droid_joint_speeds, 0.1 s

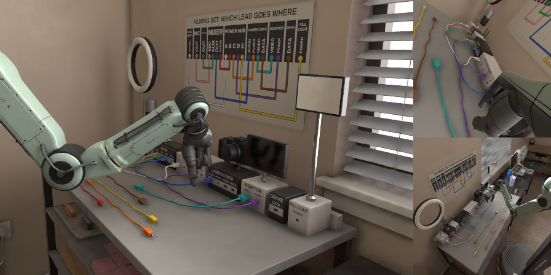R joints 23 29 95 39 -109 -66, 635 -97 875, 7 -3 -100, 50 87 1, 11, tips 19 34 149, 21 77 150, 8 52 89, -13 48 80. Torso joints 565. Base. Camera 209 -1006 1217, 44 87 -22, 89 -45 3

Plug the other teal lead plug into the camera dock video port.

[-0.06, -0.10, 0.19, -0.08, -0.05, 0.76, 0.90, 0.000, 0.000, 0.000, 0.000, 0.000, 0.000, 0.000, 0.000, 0.000, 0.000, 0.000, 0.000, 0.000, 0.000, 0.000, 0.00]
